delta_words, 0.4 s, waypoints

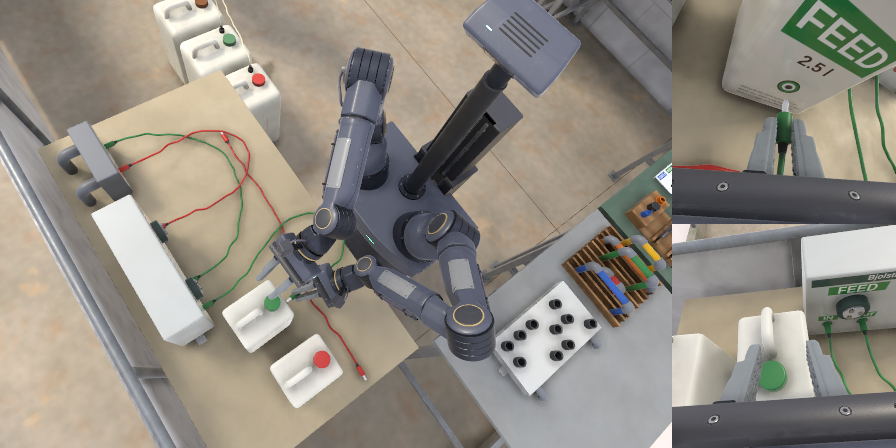R -7 945 185, -57 67 -47, -59 5 80, 40. L 76 1170 206, -79 59 -18, -53 -50 69, 13. Base. Camera 1238, 14 93 33, 99 -15 0

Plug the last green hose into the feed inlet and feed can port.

R left 2 down 14 near 38 tipaway 3 ccw 1 tipleft 1 L right 0 close 13 B500500500
